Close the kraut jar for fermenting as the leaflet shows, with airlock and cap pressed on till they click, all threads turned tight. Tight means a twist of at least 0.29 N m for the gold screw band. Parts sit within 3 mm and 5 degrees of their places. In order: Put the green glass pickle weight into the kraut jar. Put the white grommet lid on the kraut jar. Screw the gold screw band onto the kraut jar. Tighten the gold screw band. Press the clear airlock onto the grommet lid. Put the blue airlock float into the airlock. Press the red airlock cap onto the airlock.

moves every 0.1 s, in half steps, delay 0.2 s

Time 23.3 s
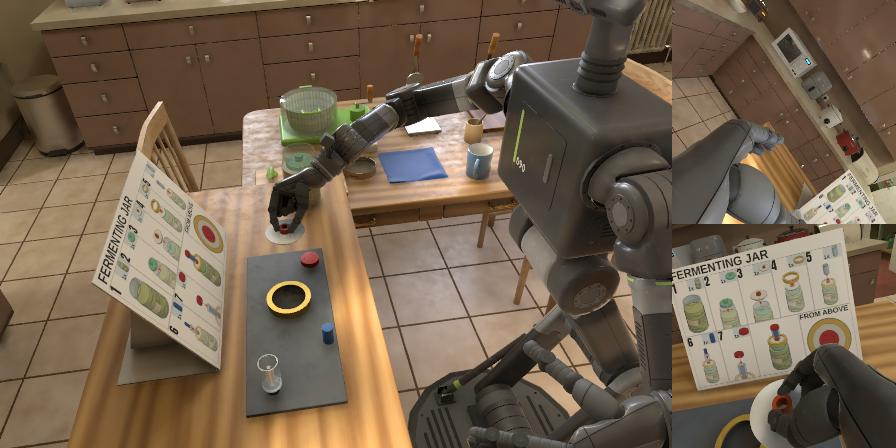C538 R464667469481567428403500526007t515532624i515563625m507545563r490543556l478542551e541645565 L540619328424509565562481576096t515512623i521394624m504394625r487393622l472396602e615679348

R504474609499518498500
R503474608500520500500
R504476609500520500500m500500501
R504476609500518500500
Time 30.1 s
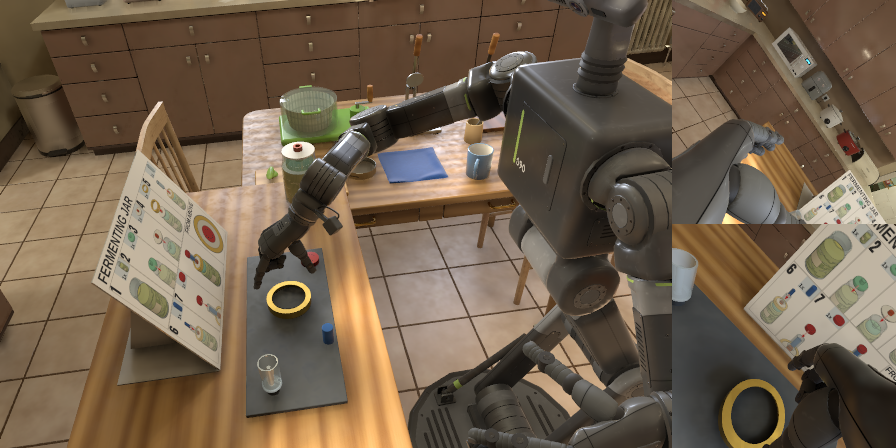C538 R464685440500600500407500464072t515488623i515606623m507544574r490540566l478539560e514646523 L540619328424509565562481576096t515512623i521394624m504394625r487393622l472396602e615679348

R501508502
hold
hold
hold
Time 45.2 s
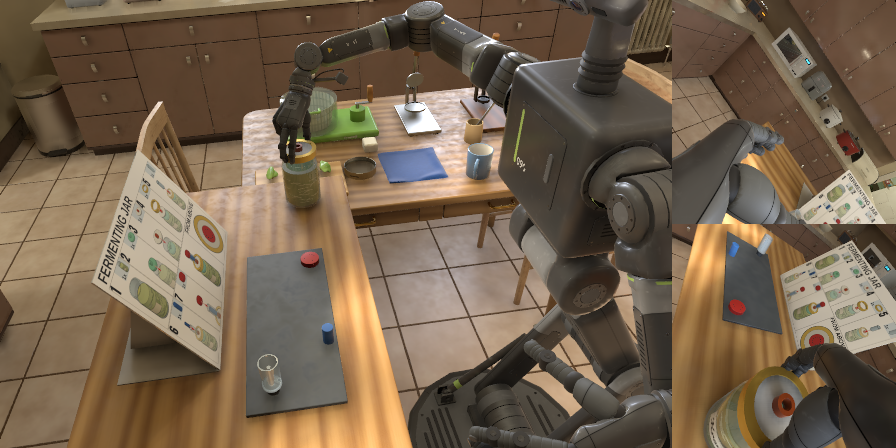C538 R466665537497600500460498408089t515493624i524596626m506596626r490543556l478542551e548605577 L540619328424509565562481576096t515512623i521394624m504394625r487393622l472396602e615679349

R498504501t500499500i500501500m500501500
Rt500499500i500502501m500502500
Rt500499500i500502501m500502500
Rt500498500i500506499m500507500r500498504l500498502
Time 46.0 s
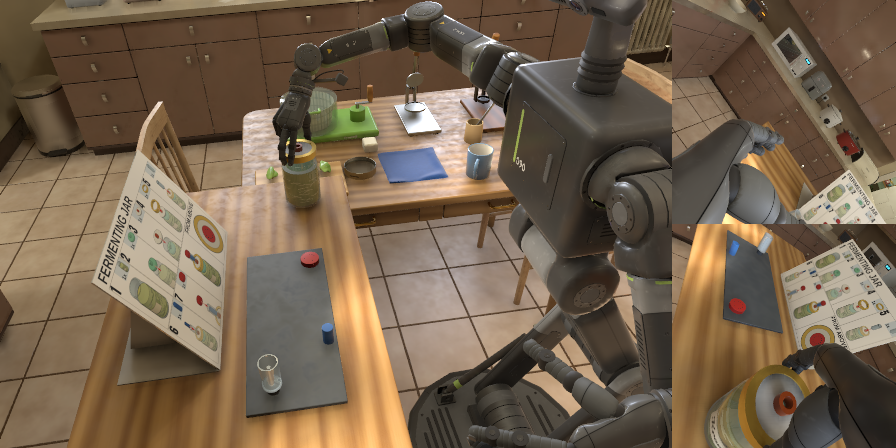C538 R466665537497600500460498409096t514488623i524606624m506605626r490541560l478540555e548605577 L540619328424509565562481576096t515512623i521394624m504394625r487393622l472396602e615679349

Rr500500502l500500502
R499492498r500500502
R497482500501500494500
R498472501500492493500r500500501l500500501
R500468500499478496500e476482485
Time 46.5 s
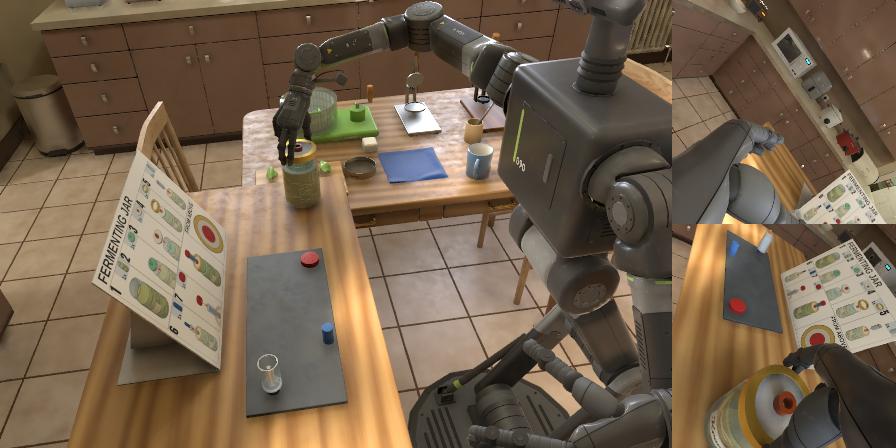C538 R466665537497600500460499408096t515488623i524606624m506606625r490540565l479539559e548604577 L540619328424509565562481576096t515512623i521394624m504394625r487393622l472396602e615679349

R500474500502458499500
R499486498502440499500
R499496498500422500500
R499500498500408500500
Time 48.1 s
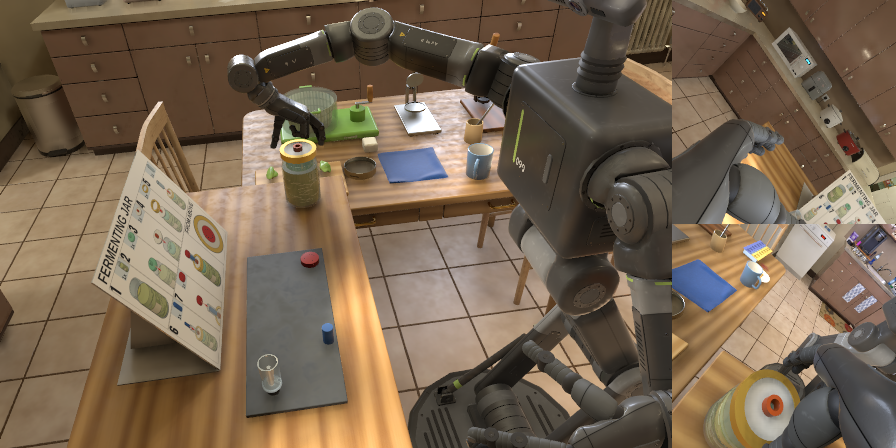C538 R466659537500600500595500532096t515488623i524606624m506606625r490540566l478539560e515594542 L540619328424509565562481576096t515512623i521394624m504394625r487393622l472396602e615679349

R500498500500398500500
R500498500500398500500
R500500500500408500500
R503500500500428500500e532498543
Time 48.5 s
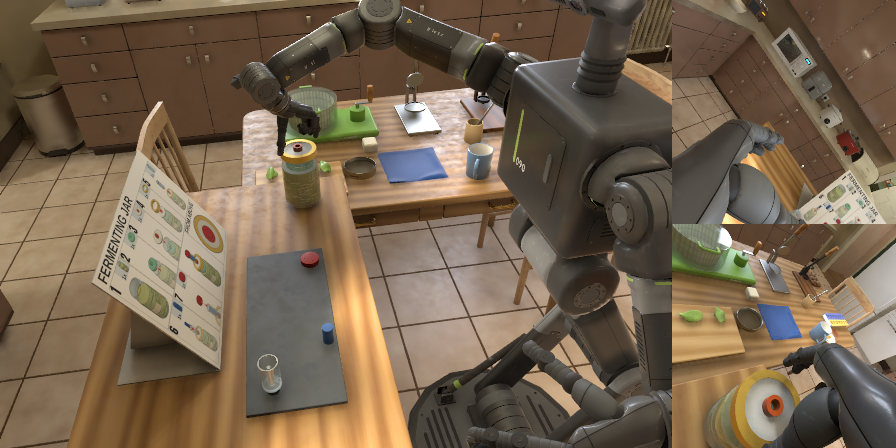C538 R466659537500600500549500587096t515488623i524606624m506606625r490540566l478539560e521588548 L540619328424509565562481576096t515512623i521394624m504394625r487393622l472396602e615679349

R501498502500456500500
R500498500500480500500
hold
R500500500500500500500
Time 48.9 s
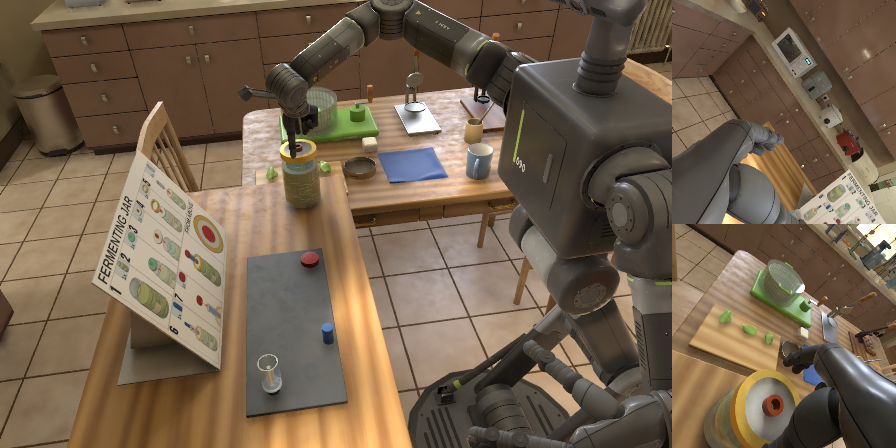C538 R466659537500600500506500600096t515488623i524606624m506606625r490540566l478539560e526588555 L540619328424509565562481576096t515512623i521394624m504394625r487393622l472396602e615679348

hold
R500500500
R500512503
R500522503
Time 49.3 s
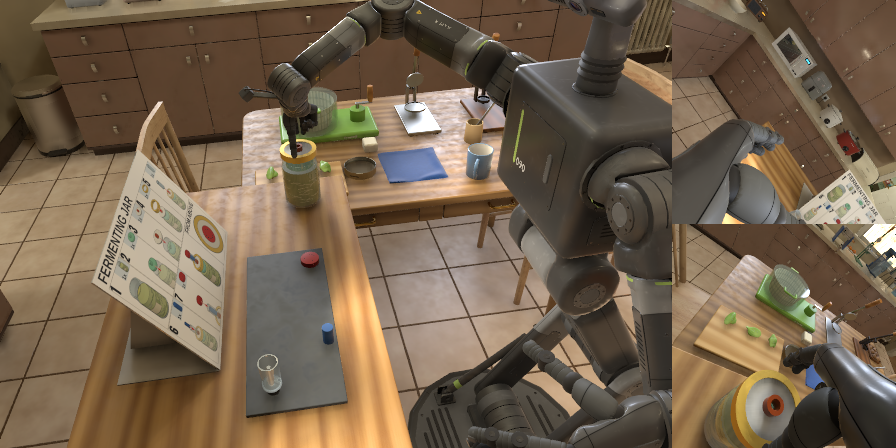C538 R466659537500600500505500600096t515488623i524606624m506606625r490540566l478539560e526588555 L540619328424509565562481576096t515512623i521394624m504394625r487393622l472396602e615679348

R498528501
R499522498t500503501i500492502m500497500e494520502
R500514500498500501500t500505501i500490501m500495500
R501504502i500492501m500495500
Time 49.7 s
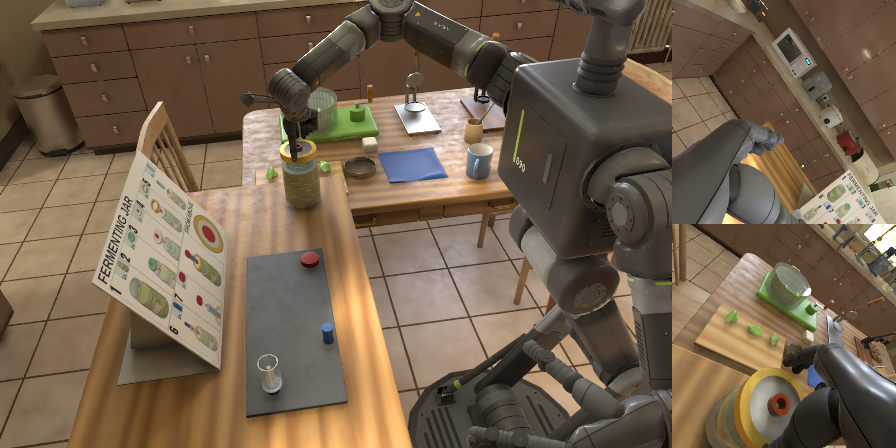C538 R466664537500600500505500600096t515488623i524606624m506606625r490540566l478539560e525591555 L540619328424509565562481576096t515512623i521394624m504394625r487393622l472396602e615679348

Rt500505500i500500501m500495500
Rt500501500m500495500
Rm500495500
Rt500506501i499496500m500498500
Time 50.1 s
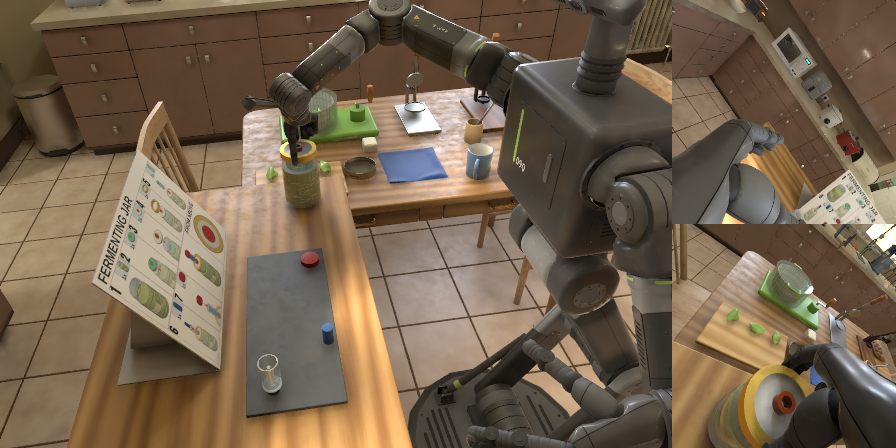C538 R466665537500600499505501600092t515494624i524601625m506600625r490540566l478539560e525592555 L540619328424509565562481576096t515512623i521394624m504394625r487393622l472396602e615679349

Rt500515502i499493501m500494501r500500498l501500498
Rt500522502i499490501m500490500r500500497
Rt500522502i500490502m500488500l501500497
Rt500522501i500489502m500487500r500500497
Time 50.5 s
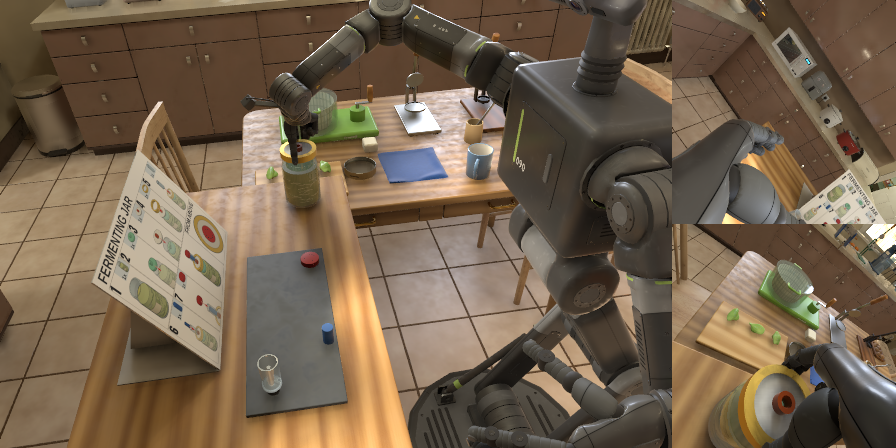C538 R466665537500600499505501600089t515496624i524599626m506599625r490541564l479539558e525591555 L540619328424509565562481576096t515512623i521394624m504394625r487393622l472396602e615679349

R500500500l500500498
R500502500r499500497l500500498
R500504500l500500498
R500506500500502500500r500501497l500501498
R500506500500514500500
R500506500500528500500r500501498l500501498
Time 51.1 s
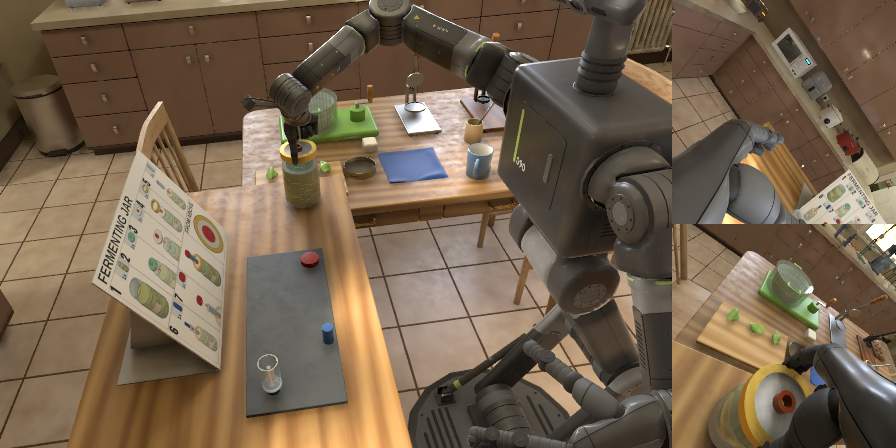C538 R466665537499600500505500600087t515497624i524599626m506599625r490540560l479540554e525592555 L540619328424509565562481576096t515512623i521394624m504394625r487393622l472396602e615679349

R500506500500546500500
R498506501499562498500
R498506501499580498500t502521501r500501499l500501499
R498506501499594498500
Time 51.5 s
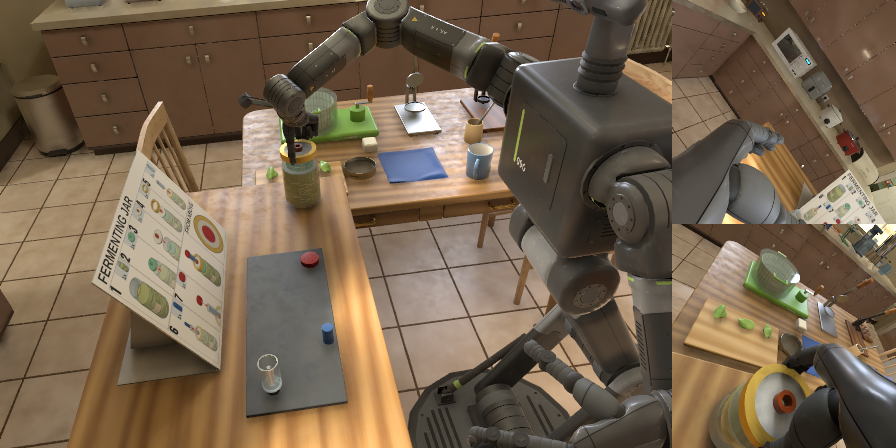C538 R466665537499600500529500596087t514497624i524599626m506599625r490541557l478541552e521593551 L540619328424509565562481576096t515512623i521394624m504394625r487393622l472396602e615679349

R498506501500600500500
R498506501500602500500
R498506501500602500500
R498506501500602500500
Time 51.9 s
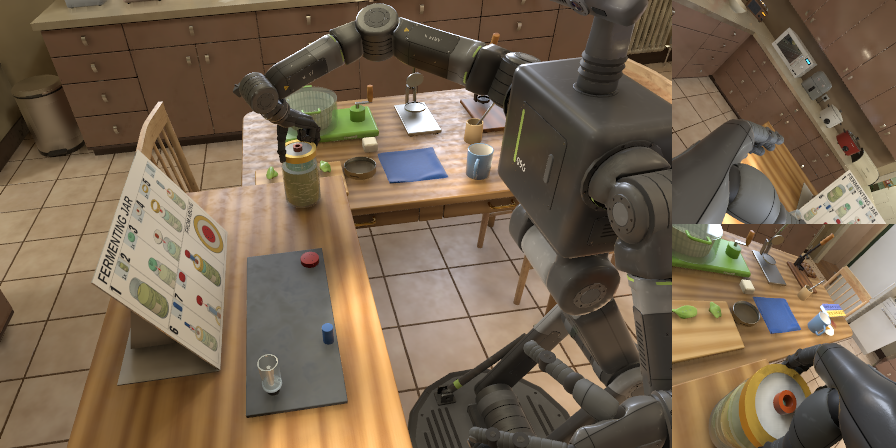C538 R466665537499600500581500559087t515497624i524599626m506599625r490542556l478542551e515599544 L540619328424509565562481576096t515512623i521394624m504394625r487393622l472396602e615679349

R498506501498602501500e494526495
R498506501498602501500
R498506501500602500500
R498506504500602500500
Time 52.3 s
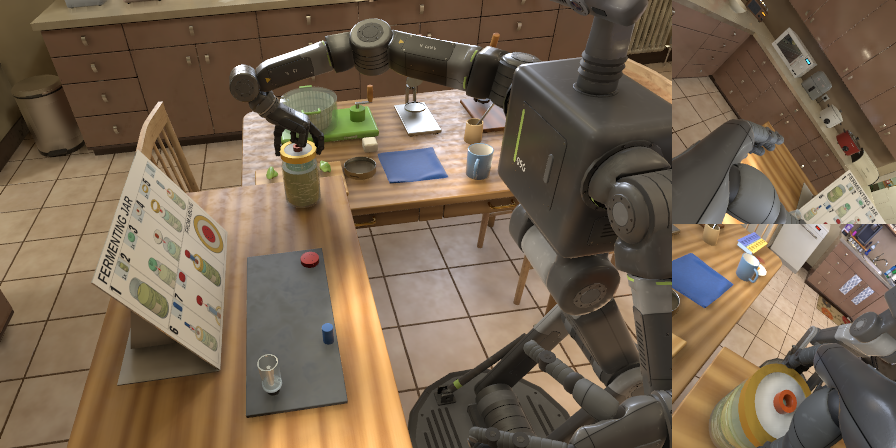C538 R466666538500600501600500500087t515497624i524599626m506599625r490542556l478542551e514604542 L540619328424509565562481576096t515512623i521394624m504394625r487393622l472396602e615679349

R498506504498602501500
R498506504498600501500
R498506504498596501500
R500506503500588500500e561490572
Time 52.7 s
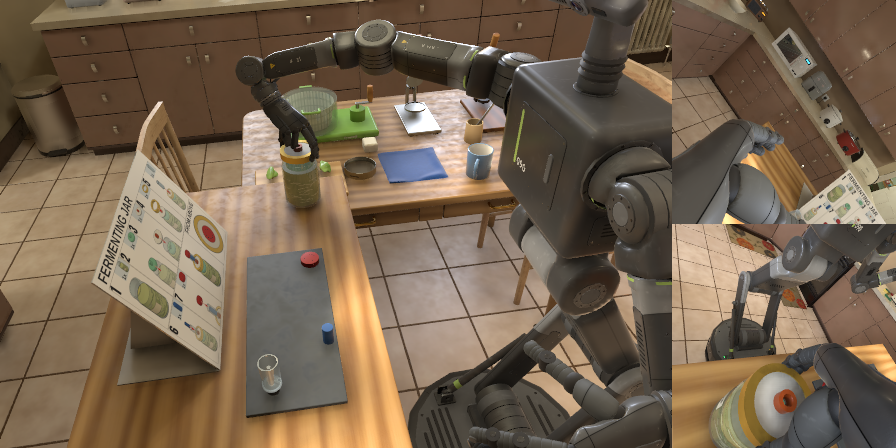C538 R466666538500600501570500429087t516497624i525599626m506599625r490542556l478542551e521606554 L540619328424509565562481576096t515512623i521394624m504394625r487393622l472396602e615679349

R500504503500570500500
R500504503500552500500
R498504501498530501500
hold
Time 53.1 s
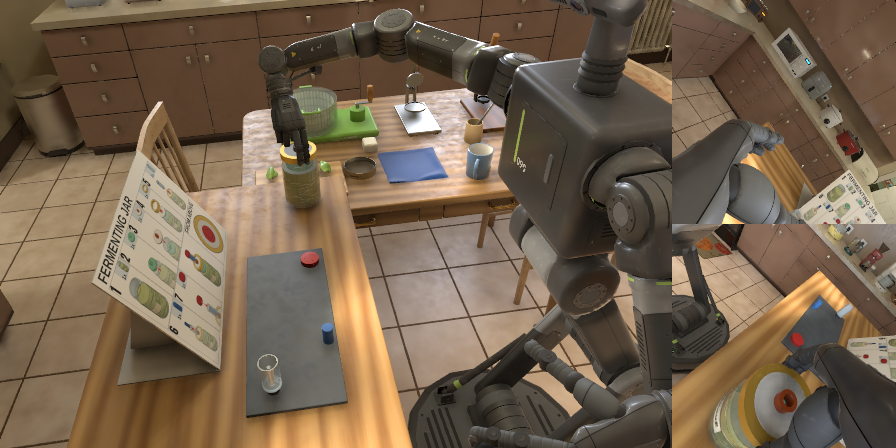C538 R466666538500600500523500403087t516497624i524599626m506599625r490542556l478542551e531604565 L540619328424509565562481576096t515512623i521394624m504394625r487393622l472396602e615679348

R497504502500502500500
hold
hold
R498508504t501533500i498482502m499481499
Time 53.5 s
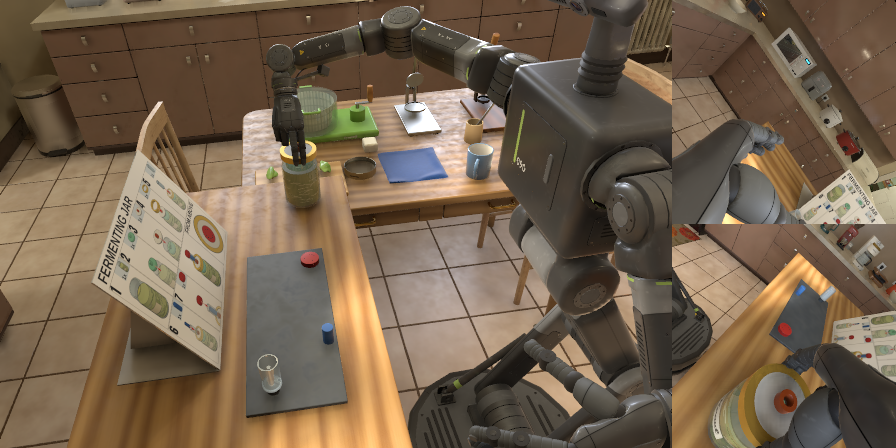C538 R466666538500600500514500401087t516497624i525599626m506599625r490542556l478542551e533604566 L540619328424509565562481576096t515512623i521394624m504394625r487393622l472396602e615679348

R498514507t501544497i498476502m499476498r499501500
R496518508t501545496m499476498
R494524509502502499500m500476498r500501499
R494524509502512499500t501545496
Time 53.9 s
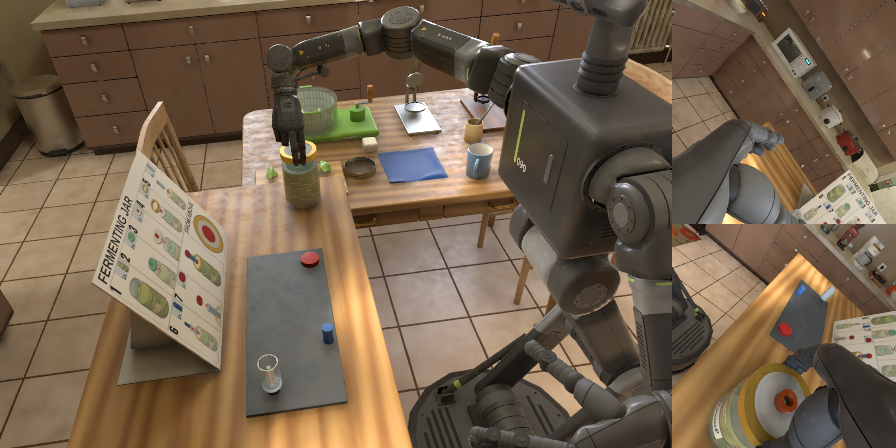C538 R466666538500600500514500401086t516498624i524599626m506599625r490543556l478542551e533605566 L540619328424509565562481576096t515512623i521394624m504394625r487393622l472396602e615679348

R496524511502522499500
R497522510502530499500
R497522510500532497500
R497522510499530498500
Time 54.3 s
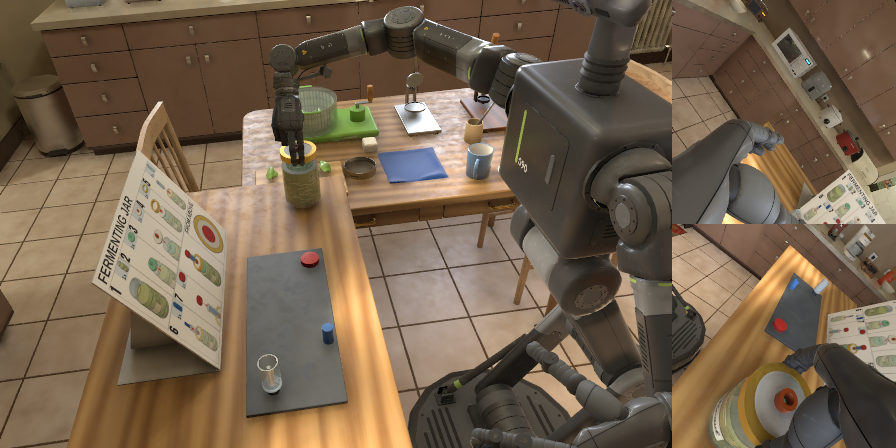C538 R466666538500600500502500400086t516498624i525599626m506599625r490543556l478542551e535605569 L541619327424509565562481576096t515512623i521394624m504394625r487393622l472396602e615679348

R497522510500522500500
R497522510502514499500t504546496m499476499
hold
hold
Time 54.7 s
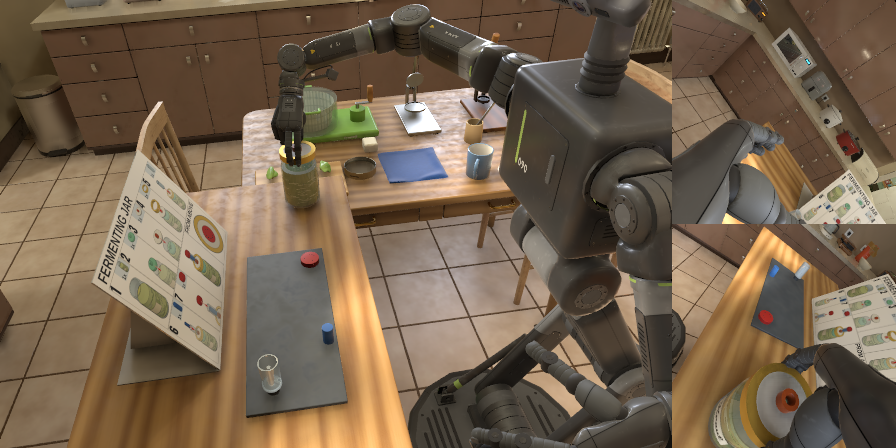C538 R466666538500600499488499401086t511499624i526599626m507600625r490543556l478542551e539605571 L541619327424509565562481576096t515512623i521394624m504394625r487393622l472396602e615679348

R496522511502494499500
R496520511502486499500
R498514507
R501506504t502535499i498482502m499482500
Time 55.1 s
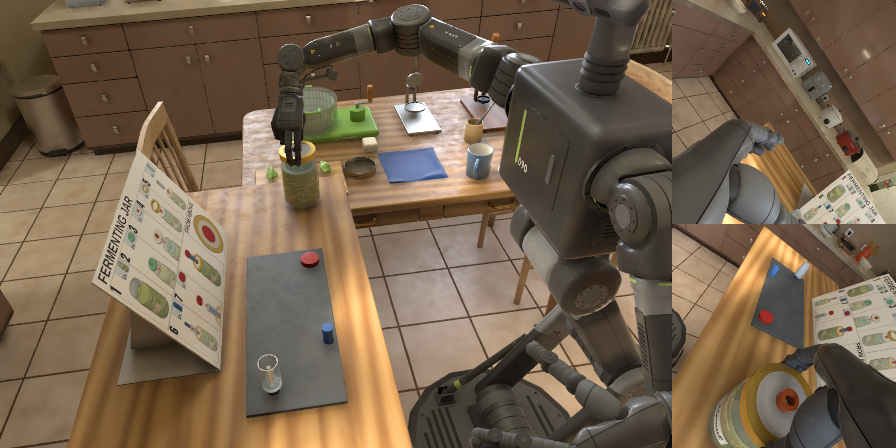C538 R466666538500600499492499400086t514498624i525599626m507600625r490543556l478542551e538605570 L541619327424509565562481576096t515512623i521394624m504394625r487393622l472396602e615679348

R501506504t499512501i500494501m500494500
R501506504t499500500i501500500m501501500
Rt499499500i501501500m501501500
Rt499498500i500501500m500501500
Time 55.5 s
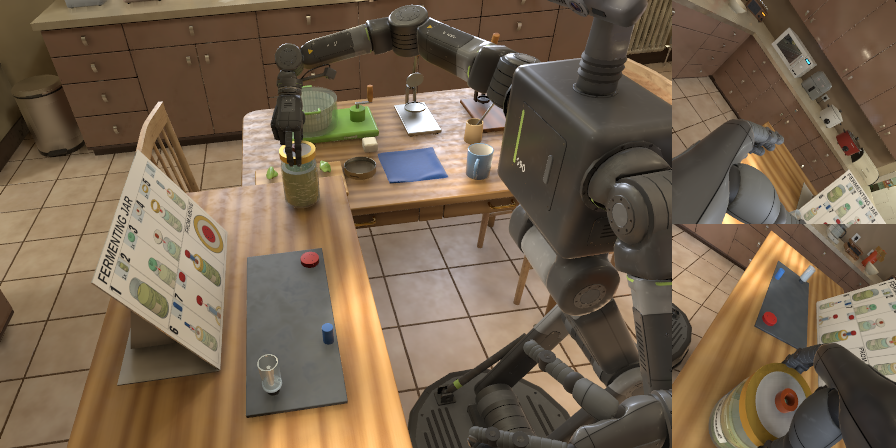C538 R466666538500600500493500400089t514497624i525601625m506601625r490543556l478542551e538605571 L540619328424509565562481576096t515512623i521394624m504394625r487393622l472396602e615679348

Rt499498500m500501500
Rt500494499i499502500m500504500r500499501l500499501
Rt501493499i499502500m500505501r500499502l500500503
Ri498502500m500503501r500498506l501498505
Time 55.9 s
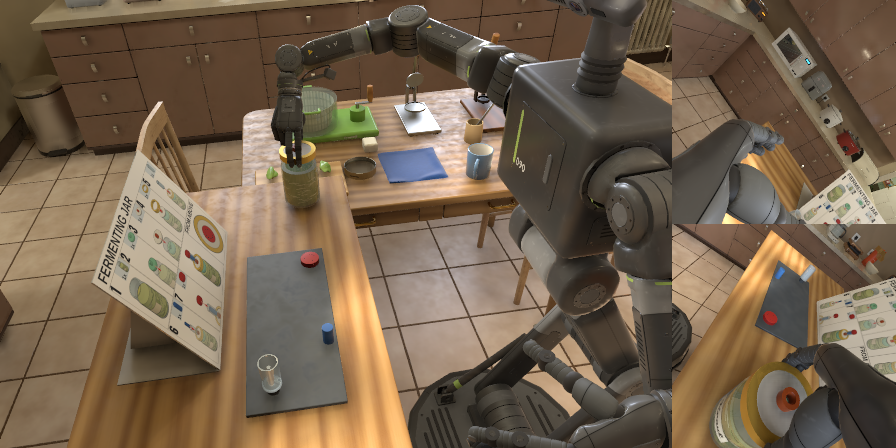C538 R466667538500600500493500400096t513493624i526605624m507604625r490543556l478542551e538605571 L540619328424509565562481576096t515512623i521394624m504394625r487393622l472396602e615679348

Rt501498500i498500500r500499504l500499503
Rt501499500i498499500m500499500r500499506l501498503
Rr500499505l501499503
R498498501i499499500r500499503
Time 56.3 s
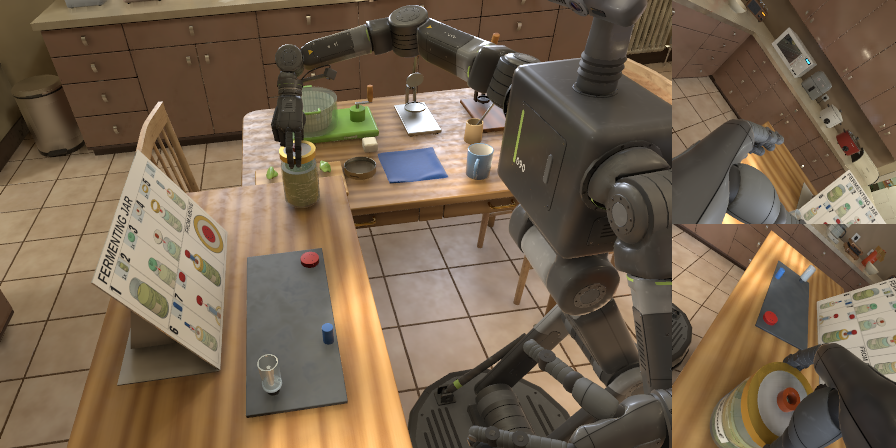C538 R466667538500600500493500400096t514488623i524607624m507607625r490541562l478540556e538605571 L540619328424509565562481576096t515512623i521394624m504394625r487393622l472396602e615679348

R498480501r500500502l500500502
R499460498t500503501i500498501m500497500
R499442476t500508501i501500500m500492500l500500501
R499438446500502500500t500512501m500488500e498470494
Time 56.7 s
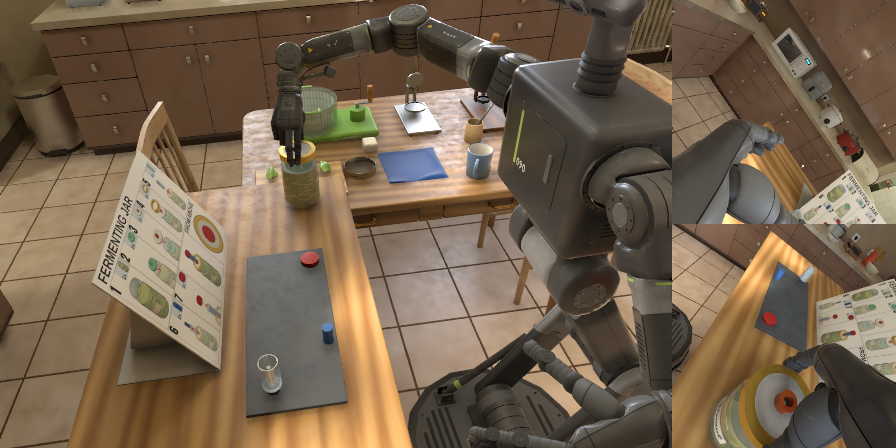C538 R466664538500600500493500400096t515488623i523603625m507606625r490540566l479539559e538605571 L540619328424509565562481576096t515512623i521394624m504394625r487393622l472396602e615679348

R498458414500504500500t500512501m500488500
R498486394500506500500t500512500m500488500
R498502387500506500500t500511500m500488500
R496502388500506500500t500503500i500495501m500498500
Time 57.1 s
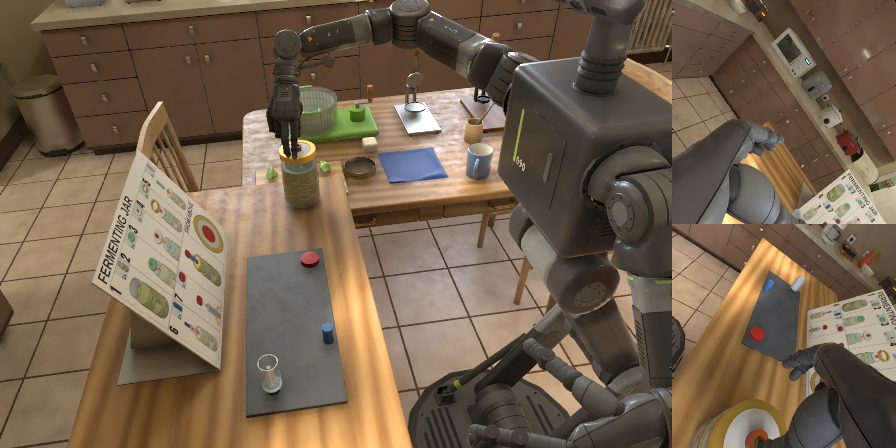C538 R465655523500600500491500400079t515503625i524604625m507590625r490540566l479539559e537599569 L540619328424509565562481576096t515512623i521394624m504394625r487393622l472396602e615679349

R496502388500506500500t501516499i500484502m500492499r500500498l500500498
R499504388498506501500t500504500i500495500m500496500r499500500l501500500
R499504388498506501500i500495499m500497500l500500501e462480456
R499504388i500493499r500500501l500500501
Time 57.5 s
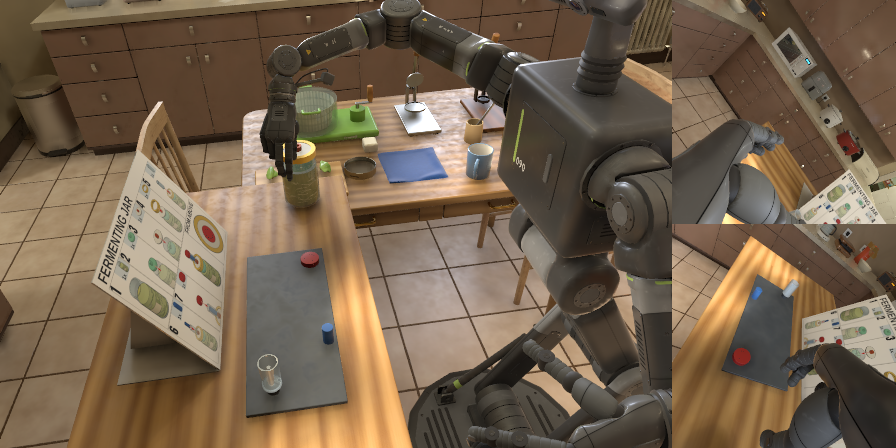C538 R465656500500600500486500401056t515516624i524593626m507581625r490540565l479539558e530597562 L540619328424509565562481576096t515512623i521394624m504394625r487393622l472396602e615679349

R497504390500506500500i500489500
R497506390500506500500t501506499i500498500m500496499
R497506390498506501500t502522496i499494500m499489498r500500497l501501498
R499506391498506501500t500498500i500496500m500501500r500499500l501500500
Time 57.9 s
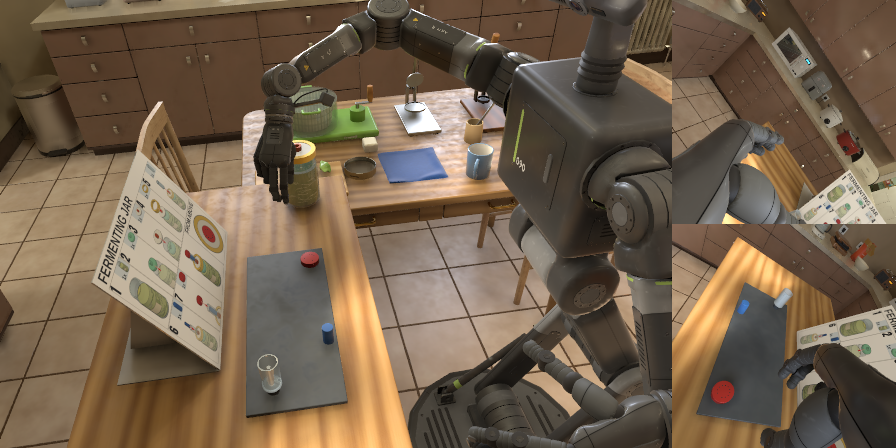C538 R464657476501600501482501402054t515514624i524585626m507580625r490540566l478539560e521593551 L540619328424509565562481576096t515512623i521394624m504394625r487393622l472396602e615679349

R499508391498508501500m500505501r500500501l500500501
R499508391498508501500
R499510388498508501500
R499510391500510500500
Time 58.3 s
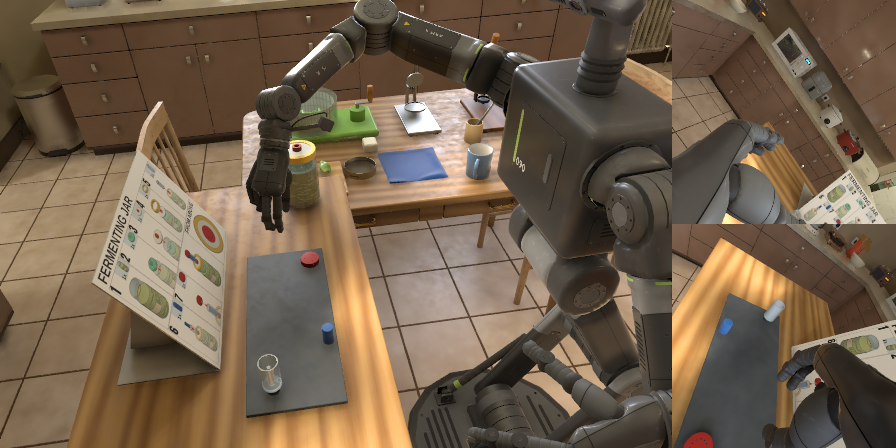C538 R463659453500600500478500403053t515514624i524582626m506581625r490540566l479539560e513590535 L540619328424509565562481576096t515512623i521394624m504394625r487393622l472396602e615679349

R500512393500510500500
R499510391498510501500
R499512391498508501500
R497512392498508501500
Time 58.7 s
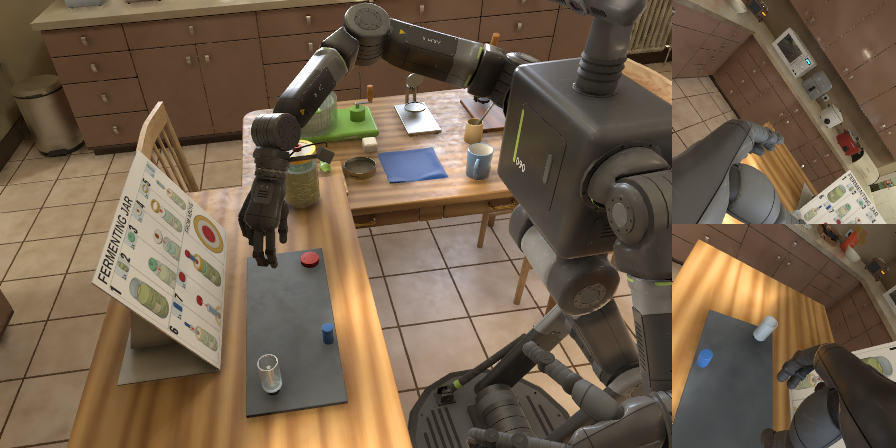C538 R463662430501600500471501404054t515513624i524582626m506581625r490540566l478539560e508589515 L540619327424509565562481576096t515512623i521394624m504394625r487393622l472396602e615679349

R497514392498510501500
R498512394500510503500
R501512392500510503500
R501514394498508501500e513552400
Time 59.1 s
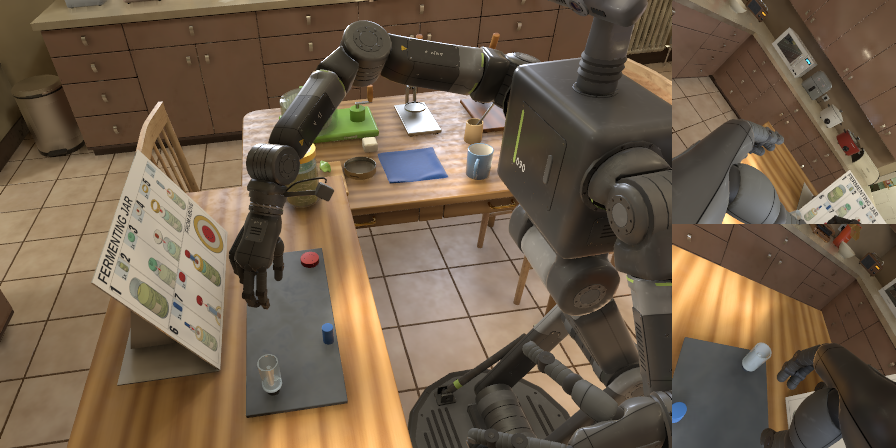C538 R462665407500600500465500406054t515513624i524582626m506581625r490540566l478539560e508592493 L540619327424509565562481576096t515512623i521394624m504394625r487393622l472396602e615679349

R499528408498508501500e513572410
R498544431500506500500e516580425
R500546460e512566453
R500538487498502501500e504548479
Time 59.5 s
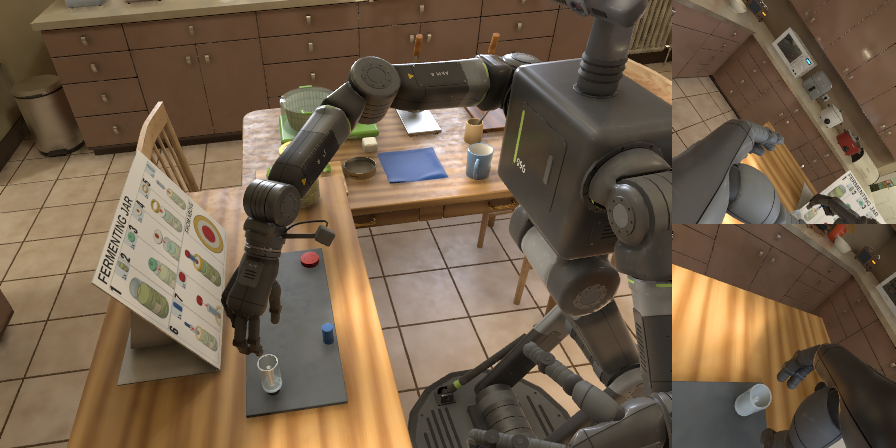C538 R462671388501600500460500408054t515513624i524582626m506581625r490540566l478539560e511605475 L540619327424509565562481576096t515512623i521394624m504394625r487393622l472396602e615679348

R500520503e499524498
hold
hold
R501496502
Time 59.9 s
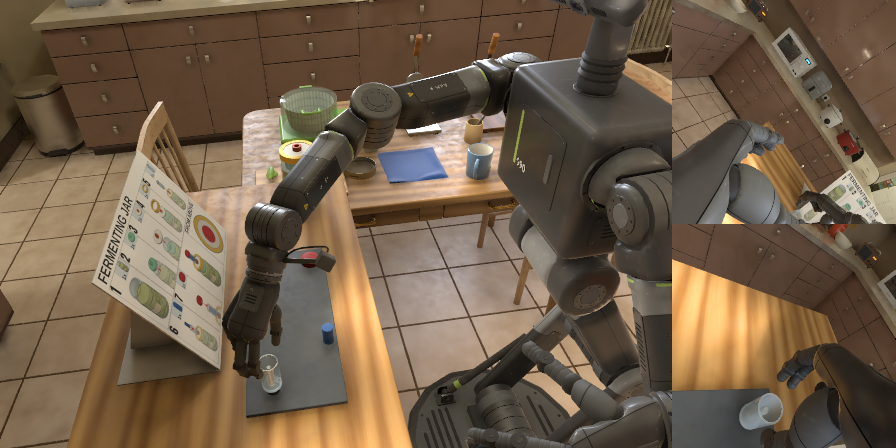C538 R462677386500600500459500409054t515513624i524582626m506581625r490540566l478539560e511611473 L540619328424509565562481576096t515512623i521394624m504394625r487393622l472396602e615679348

hold
R501508502
R504524502
R504536502t500506500i500495500m500495500e504534495
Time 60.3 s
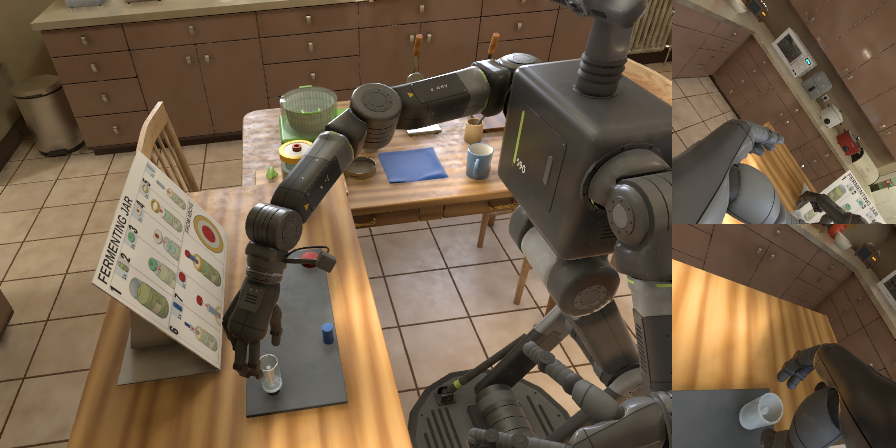C538 R462677386500600500459500409054t515513624i524582626m506581625r490540566l478539560e511612473 L540619327424509565562481576096t515512623i521394624m504394625r487393622l472396602e615679348

R504536502501500502500e502542493
R502526503t500505500i500495500m500495500e502530493
Rt500504500i500495500m500495500e501516494
R501500502500500500500t500504500i500494500m500495500
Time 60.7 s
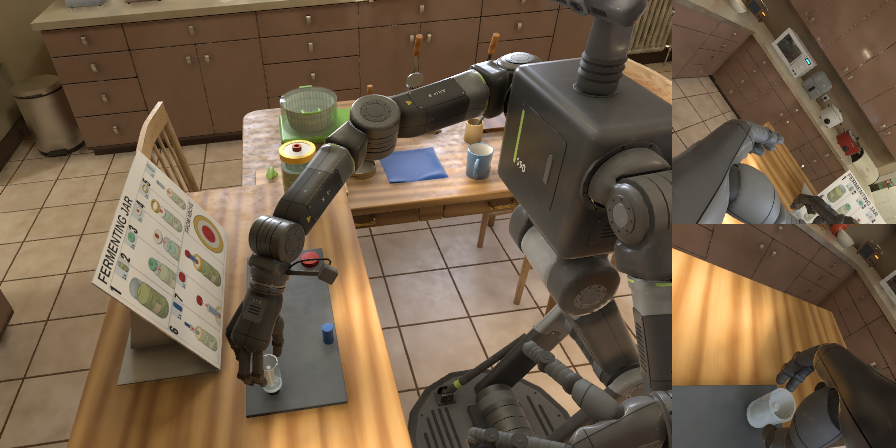C538 R462684386500600500459500409044t515518624i524577626m506576625r490540566l478539560e512618472 L540619328424509565562481576096t515512623i521394624m504394625r487393622l472396602e615679349

Rt500504500i500494500m500495500
Rt500504500i500494500m500495500
Rt500504500i500494500m500495500
Rt499500500i500494500m500495500
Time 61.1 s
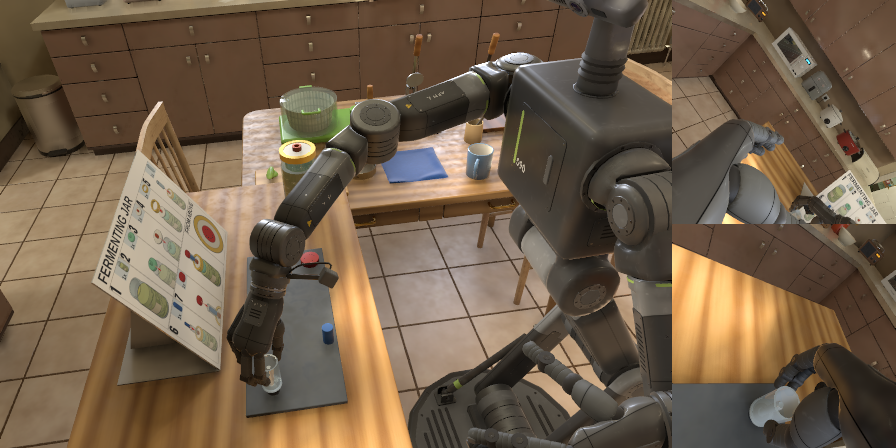C538 R462684386500600501459500409033t515522625i524569626m506570625r490540566l478539560e512619472 L540619328424509565562481576096t515512623i521394624m504394625r487393622l472396602e615679348

Rt500504499i500498499m500499499
Rt501511498i499497499m500498499r500500498l501500498
R504496505t502517496i499496498m500496498r500500497
R502496506i499494498m500494498r500500497l501500497
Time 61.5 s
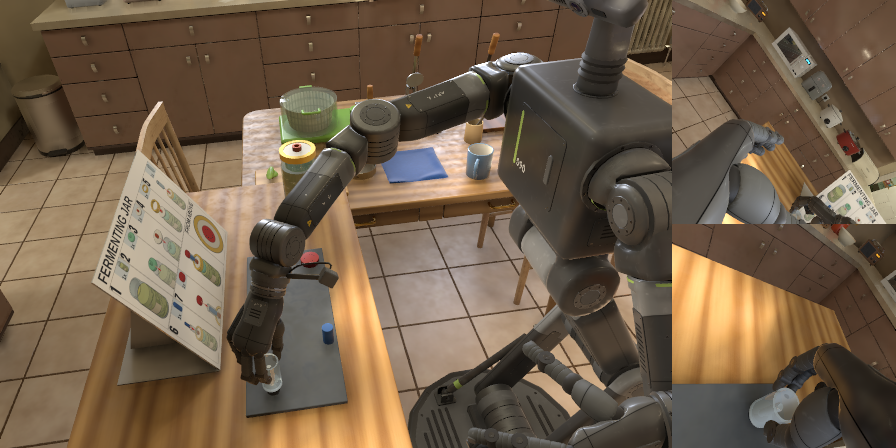C538 R462684386500600501459500409030t515523624i524567626m506568625r490540566l479539559e512619472 L540619328424509565562481576096t515512623i521394624m504394625r487393622l472396602e615679348

Rt501515497i499492498m500492498r500500497
Rt501514497i499491498r500500497l501500497
Rr500500497
Ri499492498r500500497l500500498
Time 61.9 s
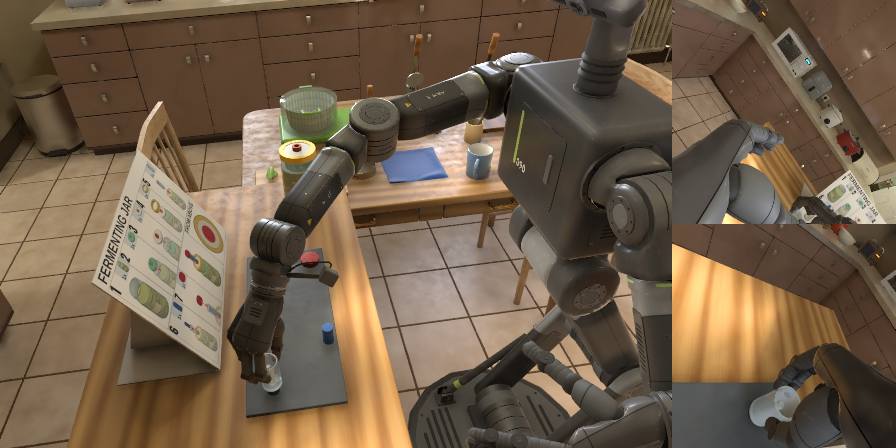C538 R462684386500600500459500409029t515524624i524567625m507568625r490540562l479539556e512619473 L540619328424509565562481576096t515512623i521394624m504394625r487393622l472396602e615679348

R502494503t502519495i499490498m499491497r500500497l500500498
R502476503500496500500t503531489i498484495m499485494r500501498l500501498
R502454506500492500500t505540483i497479493m499480491
R502432523500488500500i497479492r499501499l500501499
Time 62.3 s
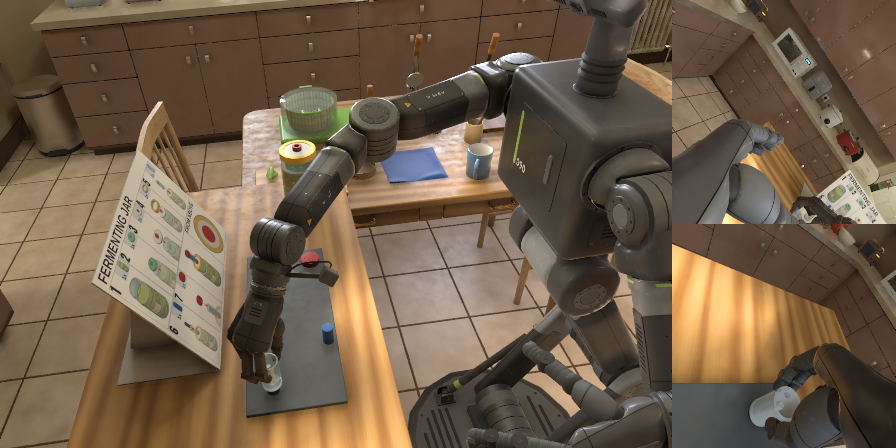C538 R462683386500600500460500408028t515525624i524566625m506568625r490540559l479540553e511618473 L540619327424509565562481576096t515512623i521394624m504394625r487393622l472396602e615679348

R503422548500488500500t505540482i497478492m499479491r499501498l500501499
R503432578500488500500
R503452600500488500500r500501499l500501499
R503466610499490498500e481480612
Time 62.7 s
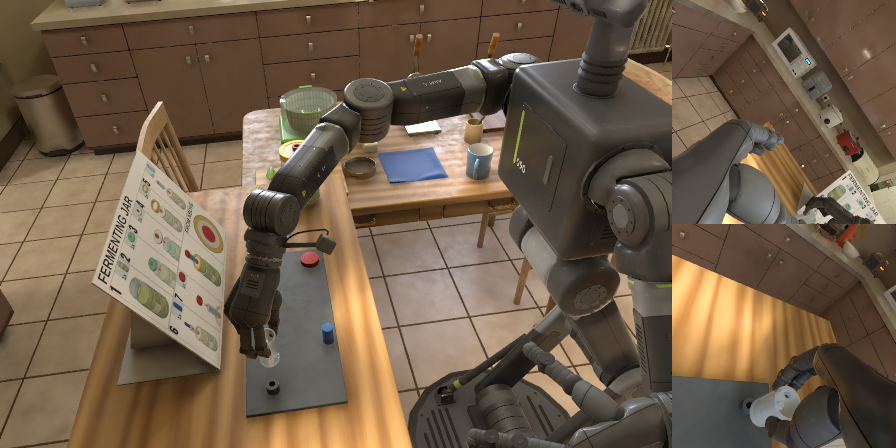C538 R462669394499600501468500405027t516525624i525566625m505568625r490541557l479541552e507609484 L540619327424509565562481576096t515512623i521394624m504394625r487393622l472396602e615679348

R504470612499490498500e489486608
R504470612500490500500t504540482r500502499e497490607
R503468610500490500500
R503470610502492499500
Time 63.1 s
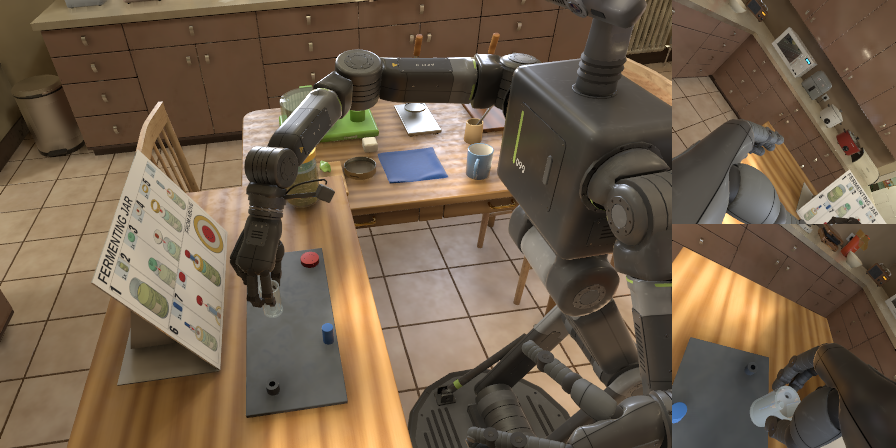C538 R463663417499600500475500403026t515526624i525566625m505568625r490542556l478542551e505605508 L540619328424509565562481576096t515512623i521394624m504394625r487393622l472396602e615679348

R503470610500492497500
R504470612500490497500
R502472613502490499500
R501472612500490500500
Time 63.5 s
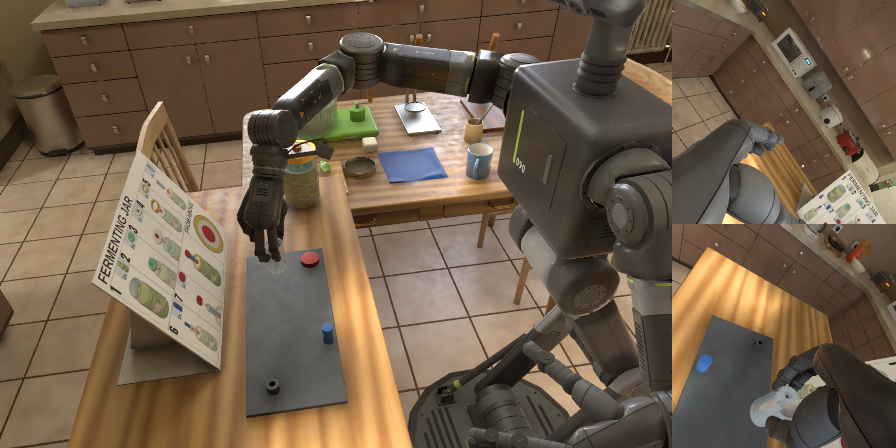C538 R463657439500600500481500402026t515526624i525566625m505568625r490543556l478542551e508604528 L540619328424509565562481576096t515512623i521394624m504394625r487393622l472396602e615679348

R501474612500490500500
R504474612499490498500
R504474612502490499500
R502476613502490499500
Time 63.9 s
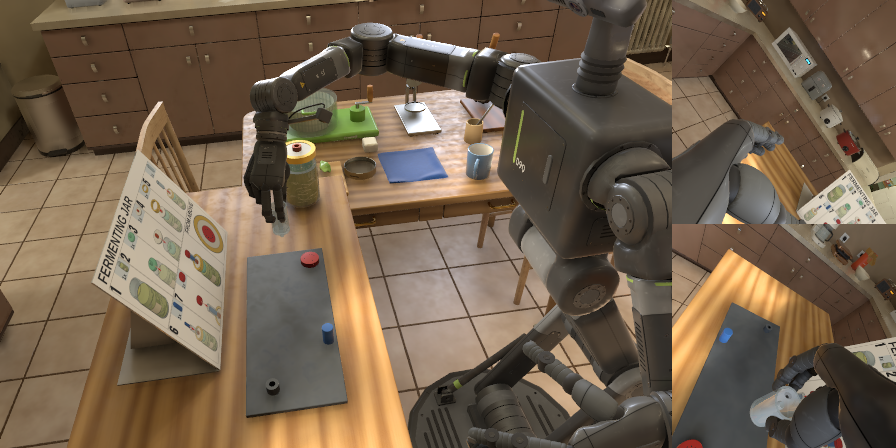C538 R464651462499600500488500401026t515526624i525566625m505568625r490543556l478542551e515604544 L540619328424509565562481576096t515512623i521394624m504394625r487393622l472396602e615679348

R502476613502490499500
R502476613499492498500
R503478610500490500500
R501480612500490500500
